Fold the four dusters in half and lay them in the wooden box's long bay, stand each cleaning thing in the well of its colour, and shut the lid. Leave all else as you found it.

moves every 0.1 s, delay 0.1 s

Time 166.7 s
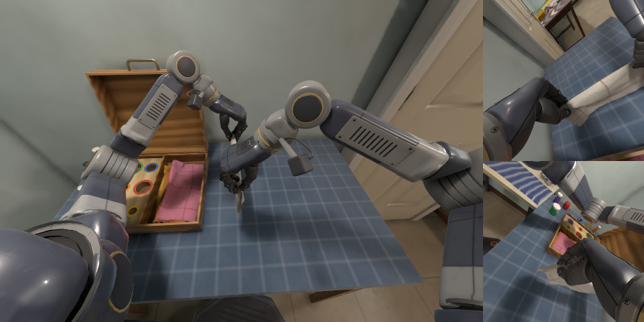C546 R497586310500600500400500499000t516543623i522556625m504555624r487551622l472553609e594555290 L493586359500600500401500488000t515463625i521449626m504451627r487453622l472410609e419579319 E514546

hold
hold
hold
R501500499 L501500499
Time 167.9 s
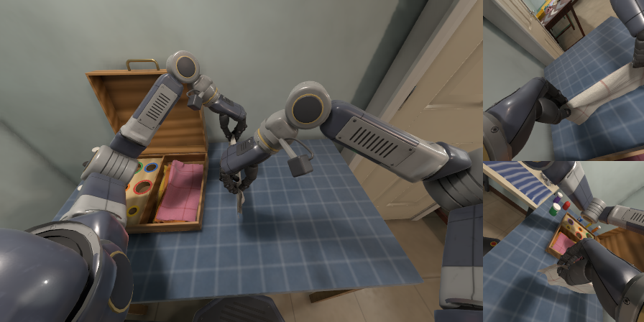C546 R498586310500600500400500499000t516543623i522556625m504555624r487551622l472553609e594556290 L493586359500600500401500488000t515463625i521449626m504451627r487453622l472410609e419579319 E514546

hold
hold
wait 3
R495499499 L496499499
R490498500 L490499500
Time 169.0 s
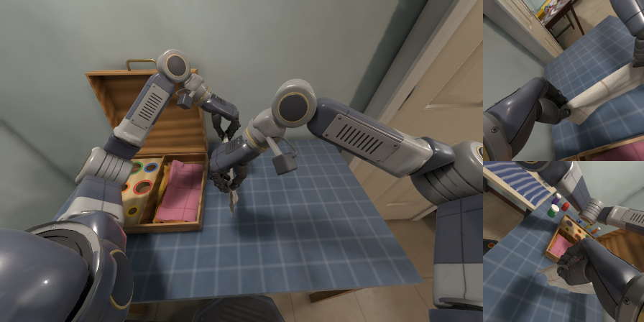C546 R490585311500600500400500499000t516543623i522556625m504555624r487551622l472553609e586554294 L485586360500600500401500488000t515463625i521449626m504451627r487453622l472410609e414580316 E514546

R474498499e478494509 L474498500
R474498499e479495508 L474498499
R475498500 L475498499500499500500
R475498500 L475499500
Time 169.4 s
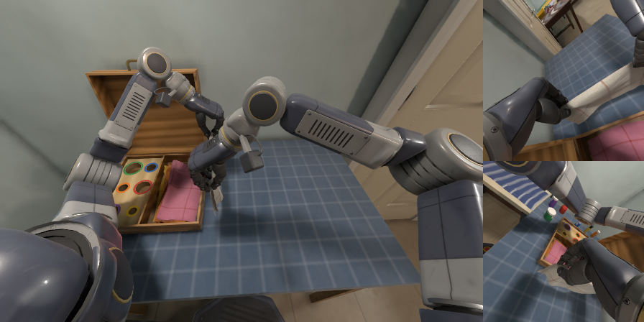C546 R480585311500600500400500499000t516543623i522556625m504555624r487551622l472553609e578551297 L475585360500600500401500488000t515463625i521449626m504451627r487453622l472410609e410580313 E514546

R475499499 L475499500
R475499499 L475498499e488496492
R475499499 L475498499e485493490
R474499499 L475499499e484491489
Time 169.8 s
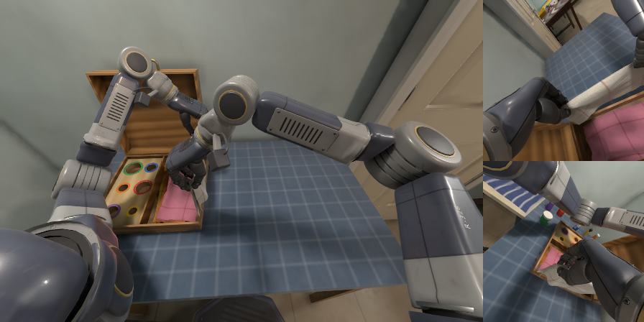C546 R467584312501600500400501499000t516543623i522556625m504555624r487551622l472553609e565550300 L462585360501600500401501487000t515463625i521449626m504451627r487453622l472410609e403579308 E514546

R474499498 L475500499500500501500e486493489
R475499498501501501500 L475499499e489495491
R475499499 L475499499e489495490
R475500499 L475499499e487490489
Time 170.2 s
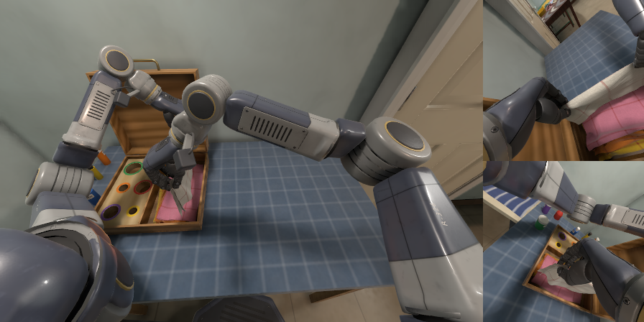C546 R455584312500600500400500499000t516543623i522556625m504555624r487551622l472553609e554549301 L451585361500600500401500487000t515463625i521449626m504451627r487453622l472410609e398577304 E514546

R474500498 L474499498e488491489
R473500497 L473500498e489492489
R473500497 L473500498e488490487
R473500498 L473501498e490491489
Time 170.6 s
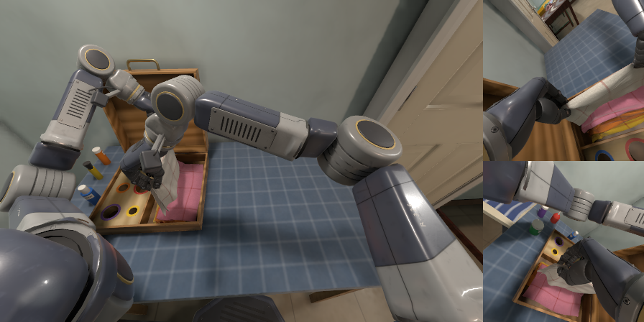C546 R445584312500600500400500499000t516543623i522556625m504555624r487551622l472553609e546549301 L441585361500600500401500487000t515463625i521449626m504451627r487453622l472410609e394574300 E514546

R474501498 L474501498
R475502498 L476502498e494496492
R476502498 L476502498e492492489
R477502497 L477503498e493492490
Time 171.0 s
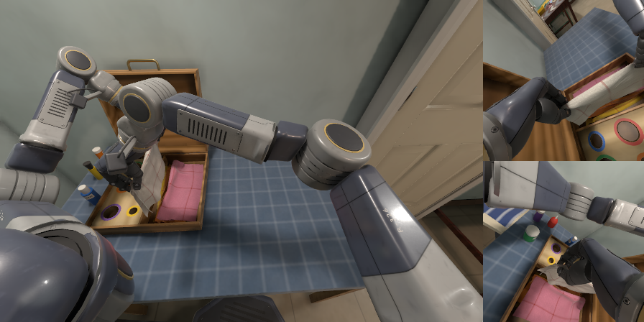C546 R432585312500600500400500499000t516543623i522556625m504555624r487551622l472553609e531549298 L427586360500600500401500487000t515463625i521449626m504451627r487453622l472410609e389570294 E514546

R478504497 L480505498
R481507497 L482508498
R484512498 L485513498
R487516498 L488517498
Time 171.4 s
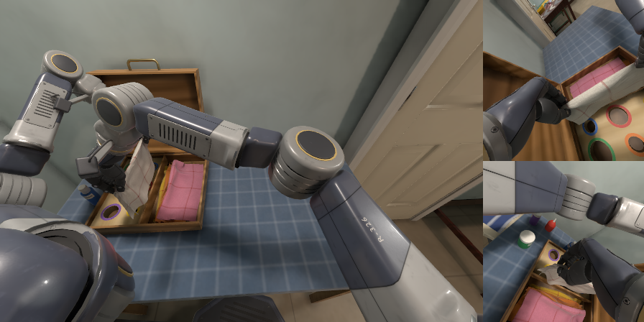C546 R423587311500600500400500499000t516543623i522556625m504555624r487551622l472553609e523550295 L419589360500600500401500487000t515463625i521449626m504451627r487453622l472410609e388569292 E514546

R490515498 L491516498
R493511498 L494511499
R497505498 L497506499
L500501498
